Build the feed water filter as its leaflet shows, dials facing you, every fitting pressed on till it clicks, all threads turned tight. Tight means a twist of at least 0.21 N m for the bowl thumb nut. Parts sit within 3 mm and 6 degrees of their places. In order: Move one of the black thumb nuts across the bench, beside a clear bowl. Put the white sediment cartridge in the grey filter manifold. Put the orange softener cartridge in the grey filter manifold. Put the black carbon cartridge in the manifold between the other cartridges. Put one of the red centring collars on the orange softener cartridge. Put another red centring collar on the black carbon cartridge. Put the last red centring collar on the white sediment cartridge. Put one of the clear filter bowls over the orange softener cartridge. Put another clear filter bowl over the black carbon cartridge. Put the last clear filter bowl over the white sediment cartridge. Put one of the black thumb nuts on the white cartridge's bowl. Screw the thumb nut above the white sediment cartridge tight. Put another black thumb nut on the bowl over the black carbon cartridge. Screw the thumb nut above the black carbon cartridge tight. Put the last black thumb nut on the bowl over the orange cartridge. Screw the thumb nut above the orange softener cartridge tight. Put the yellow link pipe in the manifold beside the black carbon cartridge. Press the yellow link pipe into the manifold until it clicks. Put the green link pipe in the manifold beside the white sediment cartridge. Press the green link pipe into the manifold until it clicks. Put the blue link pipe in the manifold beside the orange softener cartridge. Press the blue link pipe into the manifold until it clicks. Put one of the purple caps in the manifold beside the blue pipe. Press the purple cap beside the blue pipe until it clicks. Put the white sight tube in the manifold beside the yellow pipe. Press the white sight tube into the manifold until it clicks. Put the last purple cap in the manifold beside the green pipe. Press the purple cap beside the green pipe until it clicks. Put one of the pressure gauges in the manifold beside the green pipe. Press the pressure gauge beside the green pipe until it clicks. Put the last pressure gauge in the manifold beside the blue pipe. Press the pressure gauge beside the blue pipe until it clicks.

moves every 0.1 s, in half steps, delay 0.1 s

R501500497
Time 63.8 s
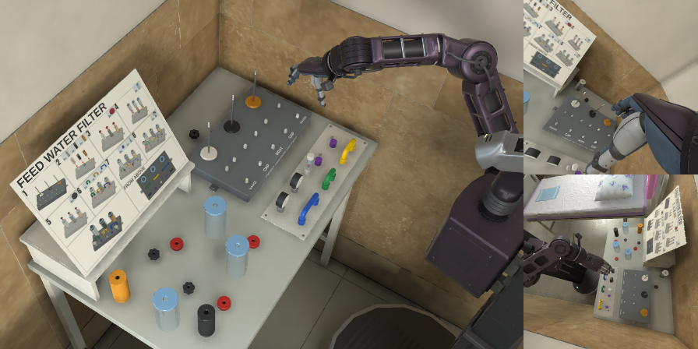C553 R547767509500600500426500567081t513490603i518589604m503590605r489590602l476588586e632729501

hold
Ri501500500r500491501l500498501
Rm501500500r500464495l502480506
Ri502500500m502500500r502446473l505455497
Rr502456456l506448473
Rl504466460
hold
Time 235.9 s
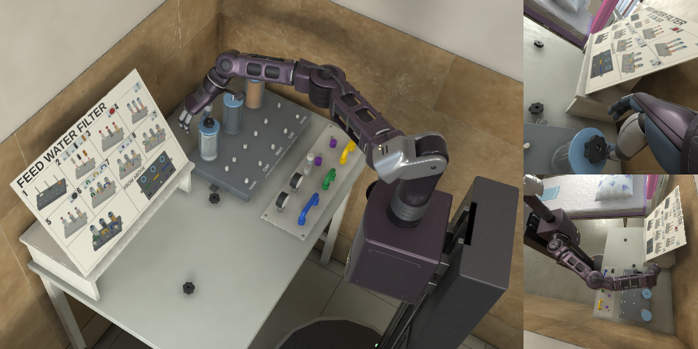C553 R481826531499600500414499450044t498519601i520576605m505576605r492534556l482533550e562775521

Rt513474500
R508500495t518485500
R502500498500498500500t508506502i500493500m500495500
R510500505500484500500t503518502
R523498512500470500500i500494500m500495500e487498493
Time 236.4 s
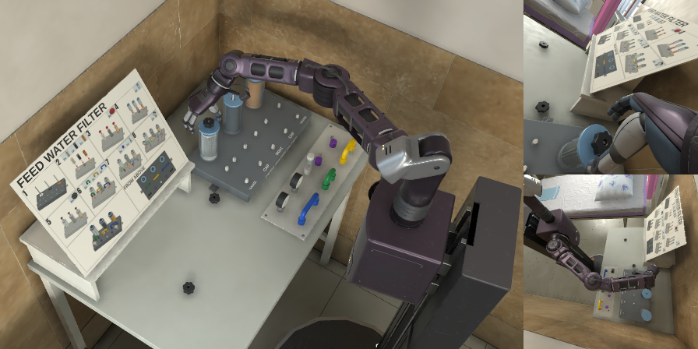C553 R484827531500600500414500448065t513495603i520572605m505573605r492534556l482533550e564775522

R525496510500460500500t499512500i500496500m500495500
R516496505500460500500t500504500m500496500
R508500499500470500500t500502500m500498500
R504498498500484500500t500507500i499495500m500497500r500500499l500500499
Rt500502500i500499500m500499500r499500500l501500500
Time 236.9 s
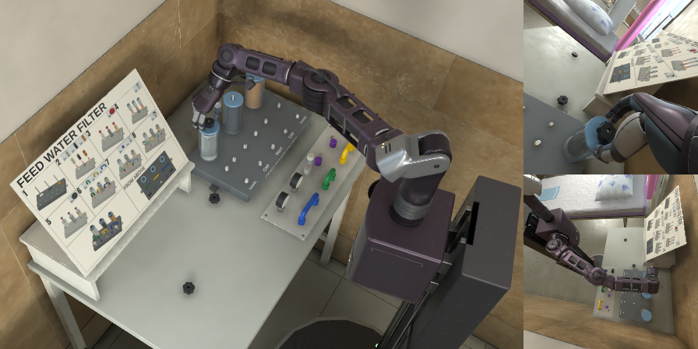C553 R487827534500600499433499426044t513511604i520567605m505568605r492534556l482533550e557775518

Rt500508500i499496500m500496500r500500499l500500499
Rt500498500i500502500m500501500r500500501l500500501
Rm500501500
hold
Rt500504500i500495500m500495500
Ri500495500m500495500
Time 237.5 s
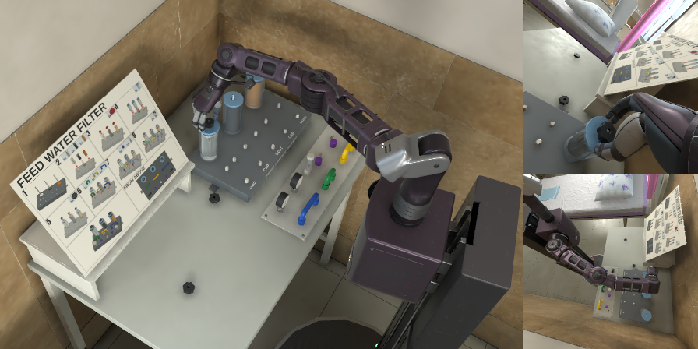C553 R488826534500600499434499425041t513513604i520566605m505567605r492534556l482533550e556775517

Rm500495500
Rt500504500i500496500m500495500
Rt500499500i500496500m500495500
Rt500498500i500496500m500495500
Ri500496500m500495500
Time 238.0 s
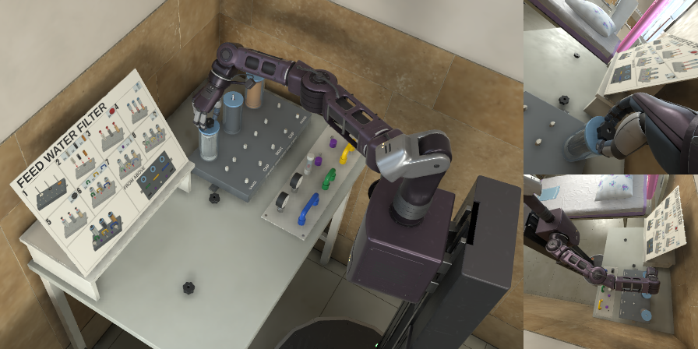C553 R488826534500600499434499425029t513517604i520559605m505559605r492534556l482533550e556775517

Ri500496500m500501500
Ri500496500m500501500
Rt500502500i500501500m500499500
Rt501511499i499496499m500494499r500500498l500500499
Rt501519496i499492498m500490497l501500498
Rr500500497
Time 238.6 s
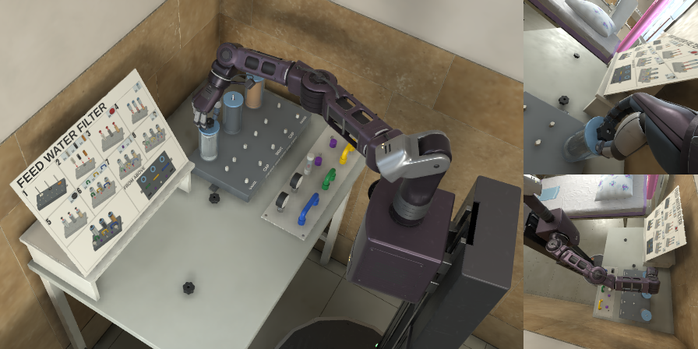C553 R488826534500600499434499425027t513517604i520556605m505557606r492534556l482533550e556775517

Rt501517495i499490497m499489496l501500498
R500500498502516500500r500500498l501500498
R500500500502546498500t500517496r500500498
R502498500502572500500t501520495m500489496r500500498l500500498
R502498500500584500500t503522494i498490497m500488495r500500498l500500498
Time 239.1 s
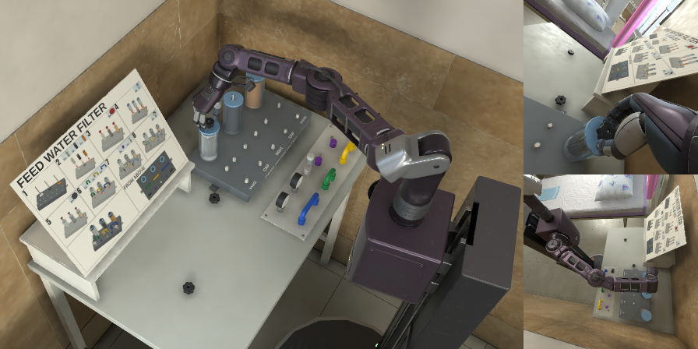C553 R488827533501600500424501435024t512519604i520554605m505555605r492534552l483533547e561775520

R502500502500588502500t505524492i498489496m499486494r500500498l500500498e562468530
R502500502500590502500t507524492m499485493r500500498l500500498
R502500500500588502500r500500498
R502500500500586500500t510523493i498489497m499484494r500501498l500501499
R502498502500572502500e502494502
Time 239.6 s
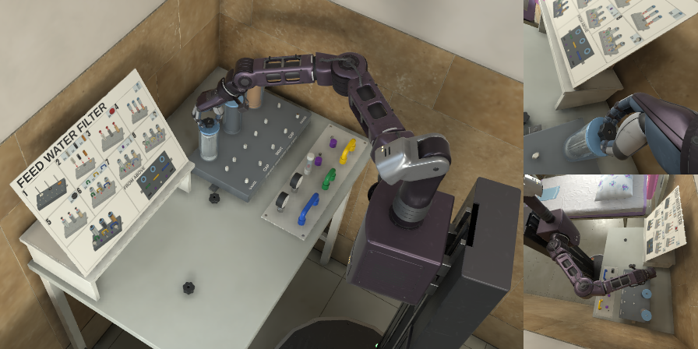C553 R487827533501600500400501509022t505521603i521553604m507557605r492534549l482533544e575767527

R502498504500544502500t514523493m498482493l500501499
hold
Rt516524492i497492497m497482492r499501499l500501499
hold
Rt514520495i498493498m497485494
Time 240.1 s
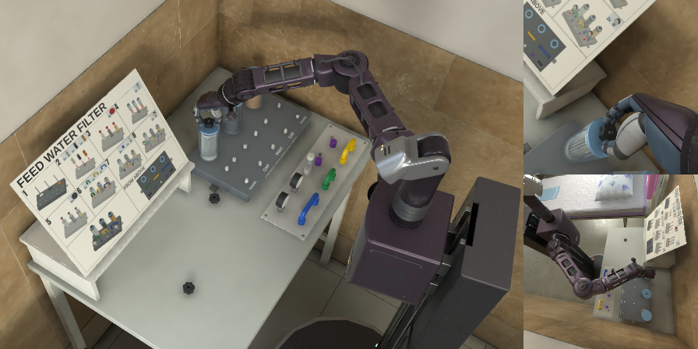C553 R487827533499600499406500533021t506521603i521552605m507557606r492535547l482535543e575767527

Rt505508499i500497499m500494498r501500500
Rt499499500i501500500m502501500r501499501l500499500
Rt499497500i500503500m501503500
Rt499495500i500505500m501504500
Rt503490500i500514500m500510499r500500502l500500502
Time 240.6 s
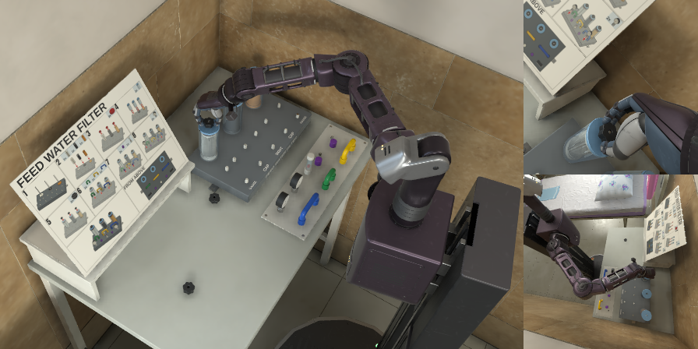C553 R487826533499600499406500534025t506519604i522553605m508560606r492534548l482534543e575767527

Rt505493500i499515499m499508499r499500505l500499503
Rt505496500i498512499m498504499l501499505
Rt504500501i498503500m498500500r500500502l500500503
Ri499498501r500500502l500500502
Rl500500501
